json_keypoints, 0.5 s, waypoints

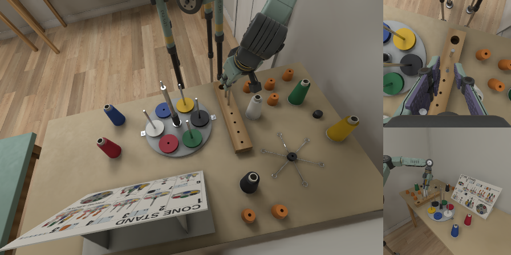R 628 39 169, -41 -11 -91, -26 97 0, 25. Base. Camera 1045 -108 646, -50 -2 -87, 18 97 -13
{"arm": {"points": [677.3, 52.2, 278.1, 633.9, 17.4, 169.5, 622.4, 60.8, 169.4]}, "base": [0.0, 0.0, 0.000]}

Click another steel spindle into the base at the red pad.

{"arm": {"points": [676.0, 52.1, 219.9, 632.5, 17.3, 111.2, 621.0, 60.7, 111.2]}, "base": [-0.1, -0.1, 0.000]}
